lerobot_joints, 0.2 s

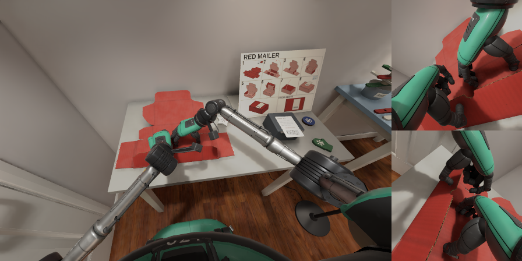R joints 41 27 -48 89 70 -69 -48, 462 -28 16, 1 0 -100, 7 100 1, 76, tips 15 0 124, 21 92 125, 4 91 125, -13 92 121, -27 91 108. L joints 11 17 -45 119 -24 -83 55, 433 54 42, 20 3 -98, -97 -15 -21, 30, tips 15 -16 107, 16 -77 108, 6 -44 74, -10 -40 66, -21 -39 60. Torso joints 268. Base. Head -8 46. Camera 118 -11 536, 62 -10 -78, -14 -99 1
{"right_j1.pos": 40.6, "right_j2.pos": 27.1, "right_j3.pos": -47.7, "right_j4.pos": 89.5, "right_j5.pos": 69.5, "right_j6.pos": -69.4, "right_j7.pos": -48.4, "right_grip.pos": 79, "right_thumb_x.pos": 14.8, "right_thumb_y.pos": 0.3, "right_thumb_z.pos": 124.2, "right_index_x.pos": 20.9, "right_index_y.pos": 91.6, "right_index_z.pos": 125.2, "right_middle_x.pos": 4.5, "right_middle_y.pos": 91.0, "right_middle_z.pos": 124.5, "right_ring_x.pos": -12.6, "right_ring_y.pos": 92.2, "right_ring_z.pos": 121.1, "right_little_x.pos": -27.2, "right_little_y.pos": 91.3, "right_little_z.pos": 108.4, "left_j1.pos": 10.9, "left_j2.pos": 17.3, "left_j3.pos": -44.7, "left_j4.pos": 119.1, "left_j5.pos": -24.1, "left_j6.pos": -82.5, "left_j7.pos": 55.3, "left_grip.pos": 31, "left_thumb_x.pos": 15.0, "left_thumb_y.pos": -16.0, "left_thumb_z.pos": 106.9, "left_index_x.pos": 16.0, "left_index_y.pos": -77.1, "left_index_z.pos": 107.8, "left_middle_x.pos": 6.1, "left_middle_y.pos": -44.0, "left_middle_z.pos": 74.1, "left_ring_x.pos": -9.8, "left_ring_y.pos": -40.1, "left_ring_z.pos": 66.0, "left_little_x.pos": -21.3, "left_little_y.pos": -39.0, "left_little_z.pos": 60.0, "t1.pos": 268.5, "forward.pos": 0.0, "left.pos": 0.0, "turn_left.pos": 0.0, "pan.pos": -8.0, "tilt.pos": 46.0}

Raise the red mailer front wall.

{"right_j1.pos": 40.2, "right_j2.pos": 26.7, "right_j3.pos": -48.2, "right_j4.pos": 87.7, "right_j5.pos": 69.4, "right_j6.pos": -69.0, "right_j7.pos": -49.5, "right_grip.pos": 79, "right_thumb_x.pos": 15.8, "right_thumb_y.pos": 2.1, "right_thumb_z.pos": 124.4, "right_index_x.pos": 21.6, "right_index_y.pos": 91.9, "right_index_z.pos": 125.3, "right_middle_x.pos": 3.4, "right_middle_y.pos": 93.7, "right_middle_z.pos": 126.5, "right_ring_x.pos": -12.5, "right_ring_y.pos": 92.4, "right_ring_z.pos": 121.1, "right_little_x.pos": -27.8, "right_little_y.pos": 94.0, "right_little_z.pos": 107.3, "left_j1.pos": 12.5, "left_j2.pos": 16.3, "left_j3.pos": -44.1, "left_j4.pos": 115.6, "left_j5.pos": -23.7, "left_j6.pos": -80.7, "left_j7.pos": 55.5, "left_grip.pos": 29, "left_thumb_x.pos": 17.0, "left_thumb_y.pos": -18.0, "left_thumb_z.pos": 105.9, "left_index_x.pos": 15.9, "left_index_y.pos": -77.7, "left_index_z.pos": 107.3, "left_middle_x.pos": 6.1, "left_middle_y.pos": -44.0, "left_middle_z.pos": 74.2, "left_ring_x.pos": -9.8, "left_ring_y.pos": -39.5, "left_ring_z.pos": 66.1, "left_little_x.pos": -21.0, "left_little_y.pos": -39.7, "left_little_z.pos": 59.5, "t1.pos": 267.8, "forward.pos": 0.0, "left.pos": 0.0, "turn_left.pos": 0.0, "pan.pos": -8.0, "tilt.pos": 46.0}
